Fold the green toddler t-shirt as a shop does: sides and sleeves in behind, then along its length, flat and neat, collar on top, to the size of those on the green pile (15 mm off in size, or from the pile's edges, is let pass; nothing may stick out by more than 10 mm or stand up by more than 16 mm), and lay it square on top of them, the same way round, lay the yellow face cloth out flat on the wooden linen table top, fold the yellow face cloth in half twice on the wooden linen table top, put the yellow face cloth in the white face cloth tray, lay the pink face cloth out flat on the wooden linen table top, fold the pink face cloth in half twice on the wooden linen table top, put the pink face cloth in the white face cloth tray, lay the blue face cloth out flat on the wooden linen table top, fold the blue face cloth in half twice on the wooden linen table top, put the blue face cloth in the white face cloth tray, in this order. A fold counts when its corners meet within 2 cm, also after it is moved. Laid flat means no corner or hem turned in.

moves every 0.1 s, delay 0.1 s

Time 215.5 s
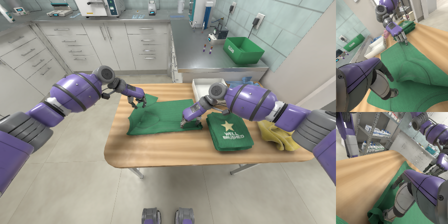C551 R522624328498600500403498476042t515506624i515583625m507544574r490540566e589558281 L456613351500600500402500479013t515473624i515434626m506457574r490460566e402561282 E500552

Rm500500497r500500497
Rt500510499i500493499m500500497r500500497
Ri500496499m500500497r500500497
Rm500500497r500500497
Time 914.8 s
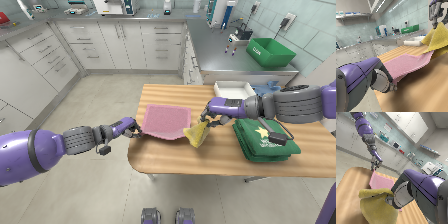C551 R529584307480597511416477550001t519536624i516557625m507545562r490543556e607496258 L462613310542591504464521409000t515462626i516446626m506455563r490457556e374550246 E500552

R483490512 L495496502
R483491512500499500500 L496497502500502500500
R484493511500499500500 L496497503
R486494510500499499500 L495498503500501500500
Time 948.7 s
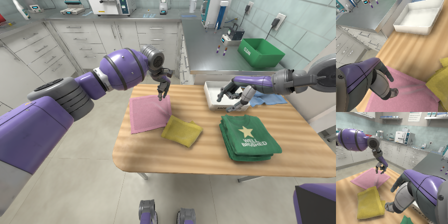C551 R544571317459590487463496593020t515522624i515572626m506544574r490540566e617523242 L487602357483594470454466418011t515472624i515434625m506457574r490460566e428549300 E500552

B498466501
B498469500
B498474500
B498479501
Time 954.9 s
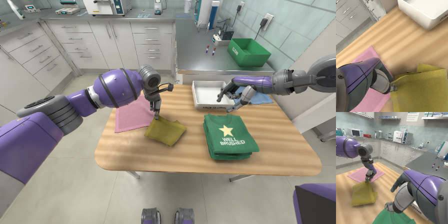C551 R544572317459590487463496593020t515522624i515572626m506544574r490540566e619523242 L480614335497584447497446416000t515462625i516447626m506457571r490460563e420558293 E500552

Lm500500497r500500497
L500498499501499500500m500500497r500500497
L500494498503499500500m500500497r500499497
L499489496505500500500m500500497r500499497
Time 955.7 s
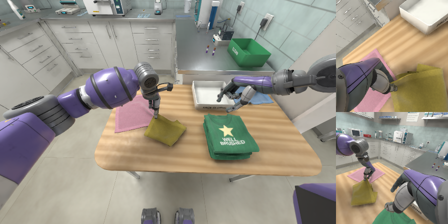C551 R544572317459590487463496593020t515522624i515572626m506544574r490540566e619523242 L480606333498590457497457410000t515462625i517447626m506456563r490458556e415556292 E500552

L498478494508500499500
L498476494508500498500
L497474493508501498500
L497471493508501498500e486488497
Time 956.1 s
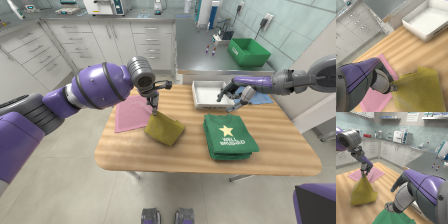C551 R544572317459590487463496593020t515522624i515572626m506544574r490540566e619523242 L479598331500594467497467406000t515462625i517447626m506455563r490457556e411554291 E500552

L496468492508501497500e485486497
L496467493508500497500e486487497
L496467493508500497500e489488497
L497467495508501497500e490488497
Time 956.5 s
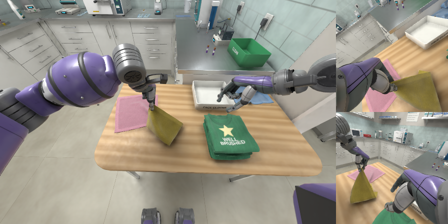C551 R544571317459590487463496593020t515522624i515572626m506544574r490540566e619523242 L478585328503598478495478403000t515462625i517447626m506455563r490457556e405549289 E500552

L497467497507501497500e491487498
L497468499506501498500
L497469501504501498500
L498470502503501498500
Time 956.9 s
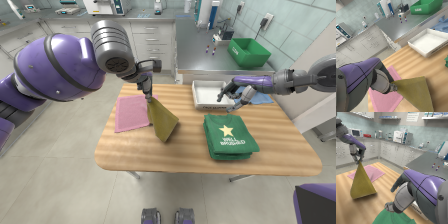C551 R544571317459590487463496593020t515522624i515572626m506544574r490540566e619523242 L476572327507599488493488401000t515462625i517447626m506455563r490457556e402544288 E500552

L499470503503501498500
L499471504504501498500
L499471505503501498500
L499473505503501498500
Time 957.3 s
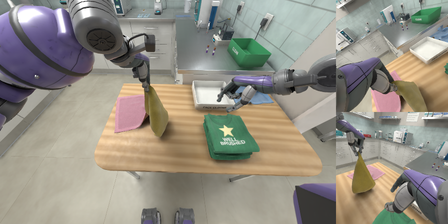C551 R544571317459590487463496593020t515522624i515572626m506544574r490540566e619523242 L476560329510599493491494401000t515462625i517447626m506455563r490457556e401539289 E500552

L499475505503501498500
L499477506503500498500
L500478506502500498500
L500481506502500499500e499489501
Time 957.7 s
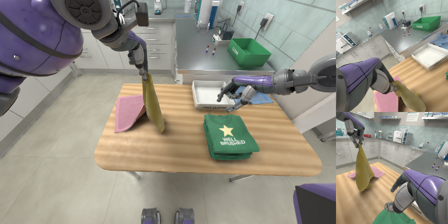C551 R544571317459590487463496593020t515522624i515572626m506544574r490540566e619523242 L476550331512599496490498400000t515462625i517447626m506455563r490457556e401535290 E500552

L500484505502501499500
L499489504
L500494502501500499500
L500498501
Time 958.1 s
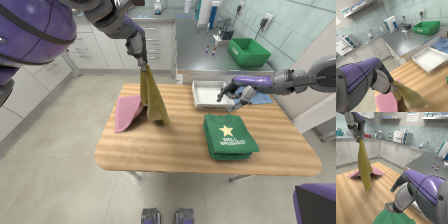C551 R544572317459590487463496593020t515522624i515572626m506544574r490540566e619523242 L476544333514599498489500401000t515462625i517447626m506455563r490457556e402531291 E500552

hold
hold
hold
hold
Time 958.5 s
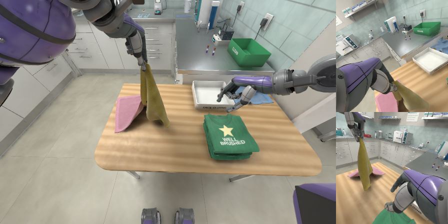C551 R544571317459590487463496593020t515522624i515572626m506544574r490540566e619523242 L476544333514599499490500401000t515462625i517447626m506455563r490457556e401531291 E500552

hold
hold
hold
hold
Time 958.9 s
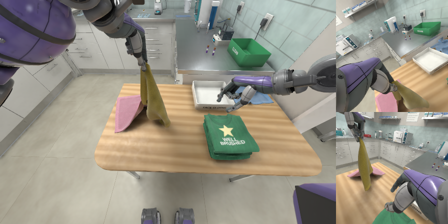C551 R544571317459590487463496593020t515522624i515572626m506544574r490540566e619523242 L476544333514599499490500401000t515462625i517447626m506455563r490457556e401531291 E500552

hold
hold
hold
hold
L500499500500503501500
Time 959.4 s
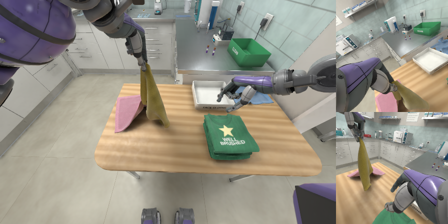C551 R544571317459590487463496593020t515522624i515572626m506544574r490540566e619523242 L476544333514599499490500401000t515462625i517447626m506455563r490457556e401531291 E500552

L500498501500506501500
L500497501501509501500
L500497501501510501500
L501497501501511501500
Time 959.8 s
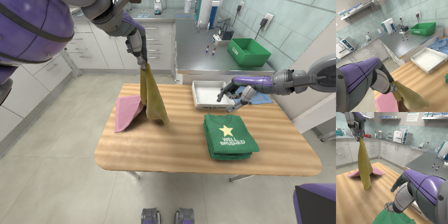C551 R544571317459590487463496593020t515522624i515572626m506544574r490540566e619523242 L476543334513599498483501402000t515462625i517447626m506455563r490457556e401531290 E500552

L501496501501512501500
L501495501501513501500
L500495501501514501500
L501495501501515501500
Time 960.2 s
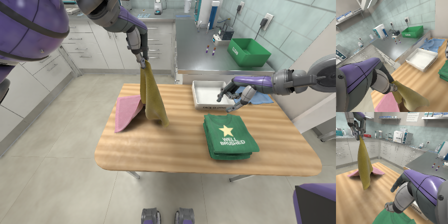C551 R544571317459590487463496593020t515522624i515572626m506544574r490540566e619523242 L476542334511599498466502406000t516462625i517447626m506455563r490457556e400531290 E500552

L501495501501515501500
L501495501501516501500
L501495501501516501500
L501495502501516501500
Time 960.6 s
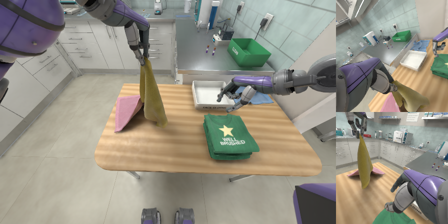C551 R544571317459590487463496593020t515522624i515572626m506544574r490540566e619523242 L476540334509600497447502415000t516462625i517447626m506455563r490457556e400531289 E500552

L501494502502517502500
L501494501502517502500
L501494501501517502500
L500495501501515501500
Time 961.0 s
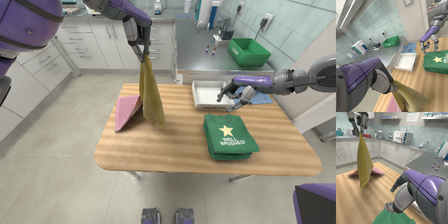C551 R544571317459590487463496593020t515522624i515572626m506544574r490540566e619523242 L476537335505600498426502433000t516462625i517447626m506455563r490457556e402531291 E500552

L500495501501515501500
L501495501501515501500
L501495501501515502500
L501496501501514502500
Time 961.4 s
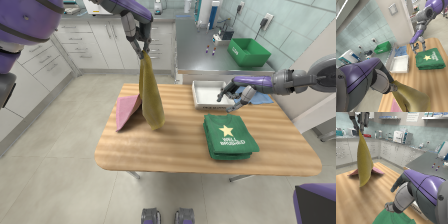C551 R544571317459590487463496593020t515522624i515572626m506544574r490540566e619523242 L476536335503600498415502448000t516462625i517447626m506455563r490457556e404531292 E500552

L501496501501513501500
L501496501501511501500
L500497501501510501500
L500497500501509501500e503495502
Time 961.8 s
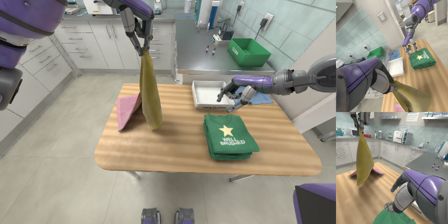C551 R544571317459590487463496593020t515522624i515572626m506544574r490540566e619523242 L477534336501600499406500466000t516462625i517447626m506455563r490457556e407529294 E500552

L500497500501508501500
L500498500
hold
hold
